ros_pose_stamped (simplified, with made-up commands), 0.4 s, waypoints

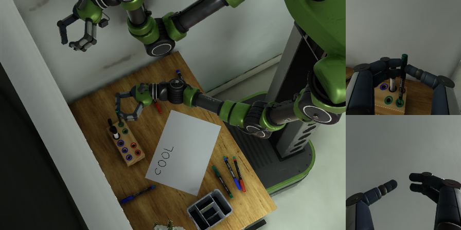R 675 -192 669, 78 57 -26, -49 82 31, 22, tips 0 -20 130, 12 19 130, -12 19 130. L 602 -151 169, 96 27 0, 27 -96 0, 4, tips 0 11 129, 12 -11 130, -12 -11 130. Base. Camera 680 572 1962, -14 -33 -93, -91 40 -1
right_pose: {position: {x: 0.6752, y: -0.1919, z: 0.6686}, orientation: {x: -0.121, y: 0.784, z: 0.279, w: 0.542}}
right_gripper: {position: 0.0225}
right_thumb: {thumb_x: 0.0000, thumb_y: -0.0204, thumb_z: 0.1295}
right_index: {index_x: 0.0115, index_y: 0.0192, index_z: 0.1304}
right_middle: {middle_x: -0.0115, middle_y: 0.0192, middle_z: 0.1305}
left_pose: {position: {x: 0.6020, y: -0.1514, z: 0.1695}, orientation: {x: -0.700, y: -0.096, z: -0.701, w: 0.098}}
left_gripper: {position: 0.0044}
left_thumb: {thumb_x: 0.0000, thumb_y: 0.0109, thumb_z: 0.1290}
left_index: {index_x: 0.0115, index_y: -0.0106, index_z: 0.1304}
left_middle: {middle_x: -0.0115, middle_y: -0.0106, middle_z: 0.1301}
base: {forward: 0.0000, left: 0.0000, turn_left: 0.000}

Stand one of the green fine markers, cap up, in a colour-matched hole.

right_pose: {position: {x: 0.6753, y: -0.1918, z: 0.6686}, orientation: {x: -0.121, y: 0.784, z: 0.278, w: 0.542}}
right_gripper: {position: 0.0229}
right_thumb: {thumb_x: 0.0000, thumb_y: -0.0205, thumb_z: 0.1297}
right_index: {index_x: 0.0115, index_y: 0.0194, index_z: 0.1306}
right_middle: {middle_x: -0.0115, middle_y: 0.0198, middle_z: 0.1306}
left_pose: {position: {x: 0.6017, y: -0.1512, z: 0.1636}, orientation: {x: -0.699, y: -0.099, z: -0.700, w: 0.102}}
left_gripper: {position: 0.0000}
left_thumb: {thumb_x: 0.0000, thumb_y: 0.0054, thumb_z: 0.1265}
left_index: {index_x: 0.0115, index_y: -0.0056, index_z: 0.1275}
left_middle: {middle_x: -0.0115, middle_y: -0.0061, middle_z: 0.1273}
